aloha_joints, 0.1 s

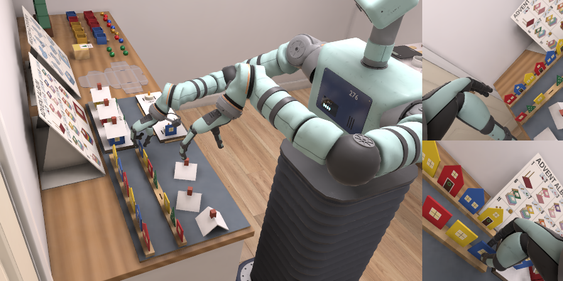R joints 30 48 -23 93 52 -76 58, 560 -341 64, 7 -1 -100, 99 -12 7, 6, tips 12 26 104, 13 53 106, 6 37 62. L joints 96 36 -70 100 97 -108 118, 497 -4 283, 0 0 -100, -100 0 0, 81, tips 13 10 103, 18 -89 104, 3 -90 105. Torso joints 318. Base. Camera 813 634 849, -37 -70 -60, -91 41 8
[1.684, 0.635, -1.228, 1.753, 1.689, -1.883, 2.067, 1.00, 0.013, 0.010, 0.103, 0.018, -0.089, 0.104, 0.003, -0.090, 0.105, 0.518, 0.843, -0.396, 1.620, 0.916, -1.328, 1.011, 0.08, 0.012, 0.026, 0.104, 0.013, 0.053, 0.106, 0.006, 0.037, 0.062, 0.318, 0.000, 0.000, 0.000]

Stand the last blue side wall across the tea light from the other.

[1.684, 0.635, -1.228, 1.754, 1.689, -1.883, 2.067, 1.00, 0.013, 0.010, 0.103, 0.018, -0.089, 0.104, 0.003, -0.090, 0.105, 0.518, 0.844, -0.395, 1.621, 0.916, -1.328, 1.011, 0.00, 0.012, 0.029, 0.105, 0.014, 0.046, 0.106, 0.006, 0.037, 0.062, 0.318, 0.000, 0.000, 0.000]
